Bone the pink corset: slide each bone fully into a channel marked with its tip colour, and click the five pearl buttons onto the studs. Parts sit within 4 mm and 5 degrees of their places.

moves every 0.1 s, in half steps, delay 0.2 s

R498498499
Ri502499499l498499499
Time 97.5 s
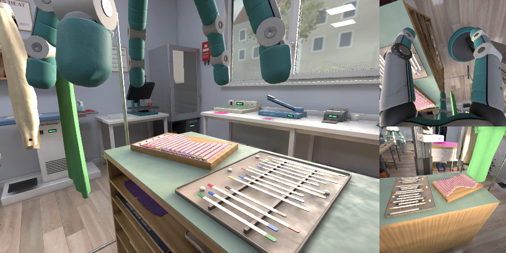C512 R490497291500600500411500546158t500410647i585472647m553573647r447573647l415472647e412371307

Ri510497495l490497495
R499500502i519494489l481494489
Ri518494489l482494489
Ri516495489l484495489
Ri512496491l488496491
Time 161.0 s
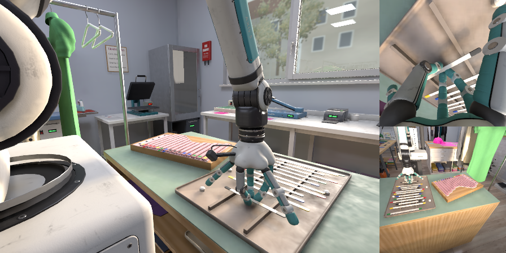C512 R534569356503600496577500564010t500487647i612464630m508510647r493510647l387464629e489423320

hold
Ri498501502l503501502
R499486498
R499462498
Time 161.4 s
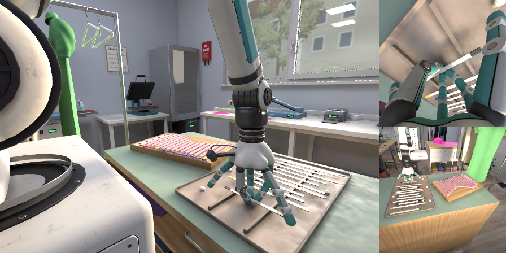C512 R534569356503600496577500564010t500488647i607465634m508511647r492511647l393465634e489423321

R490446506500494500500
R475446518500482500500
R459460531500472500500
R451480537500466500500
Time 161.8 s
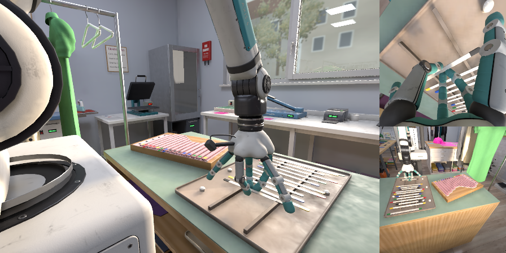C512 R532560358504600496573500569010t500488647i606466635m508511647r492511647l395466635e482418317

R448494540499462502500
R448498540501462502500
R448498540502462501500
R446498540502462501500
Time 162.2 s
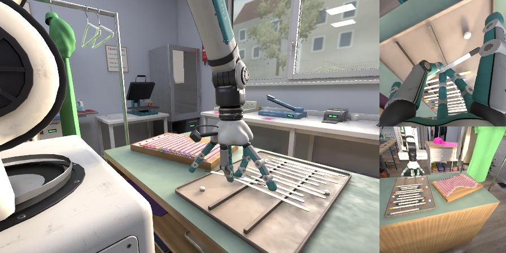C512 R521558367504600497552500585010t500488647i606466635m508511647r492511647l395466635e477417318

R446498540500462500500
R446498540499462502500
R448498540501462502500
R448498540501464502500
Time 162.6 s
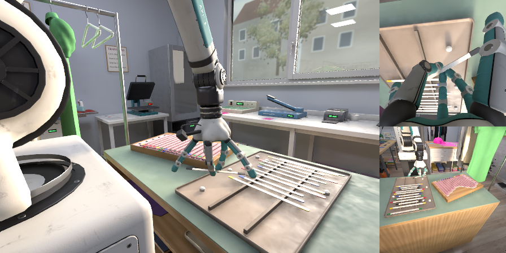C512 R510558376505600498526501597010t500488647i606466635m508511647r492511647l395466635e472417322

R448498540502464501500
R446498540502462501500
R447498538499462502500
R447498538499462502500
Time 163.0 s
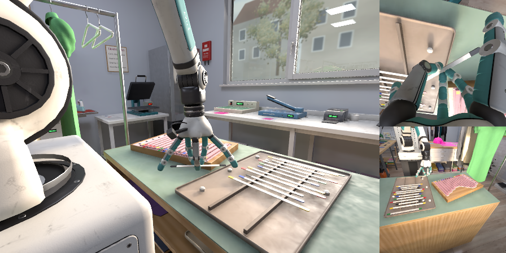C512 R499558385505600500499500600010t500488647i606466635m508511647r492511647l395466635e468417325

R448498540502462501500
R448498542502462501500
R448498540499462502500
R448498540499462502500
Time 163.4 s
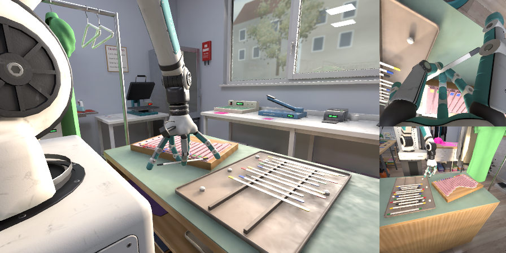C512 R487558394504600501471500596010t500488647i606466635m508511647r492511647l395466635e464419329

R446498540501462502500
R446498540502464501500
R448498540502462501500
R448498540500462500500
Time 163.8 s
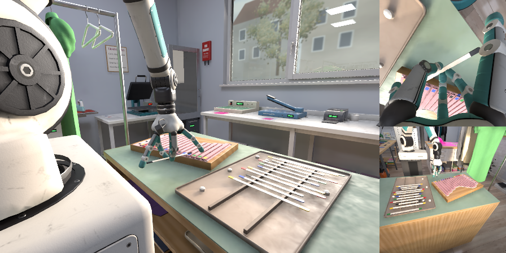C512 R476558404503600502445500584010t500488647i606466635m508511647r492511647l395466635e461421334

R448502540499464502500
R451510537499464502500
R459512531502470501500
R470510521502478501500
